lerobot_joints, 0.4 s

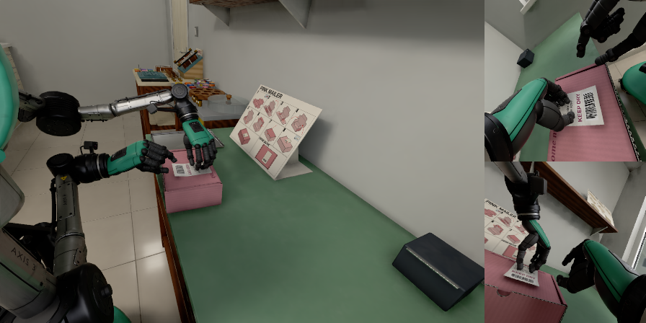R joints 14 10 -70 106 -85 -103 86, 392 -33 141, 75 -39 -54, 40 -38 83, 12, tips 15 27 124, 16 66 126, 6 43 74, -10 40 66, -22 39 60. L joints 50 10 -39 73 68 -86 -62, 503 -17 90, 0 -2 -100, 16 99 -2, 20, tips 18 -30 123, 21 -63 124, 4 -66 124, -12 -70 122, -27 -72 109. Torso joints 276. Base. Camera 93 -492 457, 71 51 -49, 62 -78 9
{"right_j1.pos": 13.8, "right_j2.pos": 9.6, "right_j3.pos": -70.0, "right_j4.pos": 106.1, "right_j5.pos": -85.2, "right_j6.pos": -103.5, "right_j7.pos": 86.4, "right_grip.pos": 13, "right_thumb_x.pos": 14.8, "right_thumb_y.pos": 27.1, "right_thumb_z.pos": 124.0, "right_index_x.pos": 15.6, "right_index_y.pos": 65.5, "right_index_z.pos": 125.9, "right_middle_x.pos": 6.1, "right_middle_y.pos": 43.3, "right_middle_z.pos": 73.9, "right_ring_x.pos": -10.2, "right_ring_y.pos": 40.0, "right_ring_z.pos": 65.8, "right_little_x.pos": -21.8, "right_little_y.pos": 38.7, "right_little_z.pos": 59.7, "left_j1.pos": 50.2, "left_j2.pos": 10.1, "left_j3.pos": -39.3, "left_j4.pos": 72.8, "left_j5.pos": 68.0, "left_j6.pos": -86.4, "left_j7.pos": -61.8, "left_grip.pos": 21, "left_thumb_x.pos": 18.2, "left_thumb_y.pos": -29.6, "left_thumb_z.pos": 123.1, "left_index_x.pos": 20.8, "left_index_y.pos": -63.3, "left_index_z.pos": 124.2, "left_middle_x.pos": 3.8, "left_middle_y.pos": -66.4, "left_middle_z.pos": 124.1, "left_ring_x.pos": -12.3, "left_ring_y.pos": -69.7, "left_ring_z.pos": 121.6, "left_little_x.pos": -27.5, "left_little_y.pos": -71.9, "left_little_z.pos": 109.1, "t1.pos": 276.4, "forward.pos": 0.0, "left.pos": 0.0, "turn_left.pos": 0.0}

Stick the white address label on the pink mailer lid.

{"right_j1.pos": 3.3, "right_j2.pos": 30.5, "right_j3.pos": -65.0, "right_j4.pos": 131.0, "right_j5.pos": -80.2, "right_j6.pos": -93.7, "right_j7.pos": 80.4, "right_grip.pos": 12, "right_thumb_x.pos": 14.6, "right_thumb_y.pos": 27.1, "right_thumb_z.pos": 124.0, "right_index_x.pos": 15.7, "right_index_y.pos": 64.5, "right_index_z.pos": 125.8, "right_middle_x.pos": 6.1, "right_middle_y.pos": 43.4, "right_middle_z.pos": 73.8, "right_ring_x.pos": -10.4, "right_ring_y.pos": 40.0, "right_ring_z.pos": 65.2, "right_little_x.pos": -21.5, "right_little_y.pos": 38.8, "right_little_z.pos": 59.9, "left_j1.pos": 49.9, "left_j2.pos": 9.8, "left_j3.pos": -39.3, "left_j4.pos": 71.6, "left_j5.pos": 68.2, "left_j6.pos": -85.7, "left_j7.pos": -62.9, "left_grip.pos": 21, "left_thumb_x.pos": 15.3, "left_thumb_y.pos": -30.4, "left_thumb_z.pos": 123.3, "left_index_x.pos": 20.8, "left_index_y.pos": -64.9, "left_index_z.pos": 125.0, "left_middle_x.pos": 3.9, "left_middle_y.pos": -66.9, "left_middle_z.pos": 125.0, "left_ring_x.pos": -12.4, "left_ring_y.pos": -69.8, "left_ring_z.pos": 121.6, "left_little_x.pos": -27.5, "left_little_y.pos": -71.8, "left_little_z.pos": 109.1, "t1.pos": 276.1, "forward.pos": 0.1, "left.pos": -0.2, "turn_left.pos": 0.0}
